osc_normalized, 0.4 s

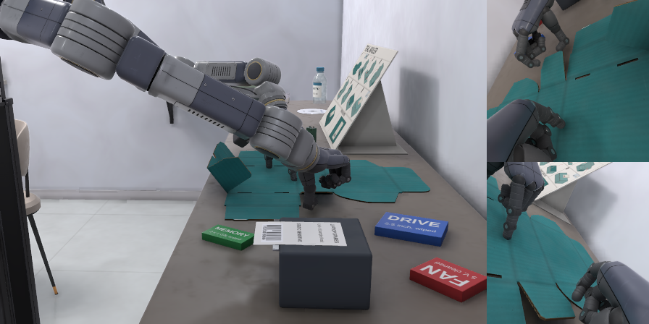R 659 -163 17, 19 28 -94, 52 78 34, 29, tips 16 16 107, 16 77 108, 6 43 74, -10 40 66, -21 39 60. L 577 31 14, 1 0 -100, -51 86 -1, 69, tips 15 11 122, 15 -102 125, 6 -43 74, -10 -40 66, -22 -39 60. Base. Camera 591 -1119 342, -8 96 -26, 100 8 -1

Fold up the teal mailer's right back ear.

[0.005, 0.067, -0.006, 0.000, 0.000, 0.000, 0.39, 0.000, 0.000, 0.000, 0.000, 0.000, 0.000, 0.000, 0.000, 0.000, 0.000, 0.000, 0.000, 0.000, 0.000, 0.000, 0.000, 0.000, 0.000, 0.000, 0.000, 0.000, -0.13, 0.006, -0.001, 0.000, 0.000, 0.000, 0.000, 0.000, 0.000, 0.000, 0.000, 0.000, 0.000, 0.000, 0.000, 0.000, 0.000, 0.000, 0.000]
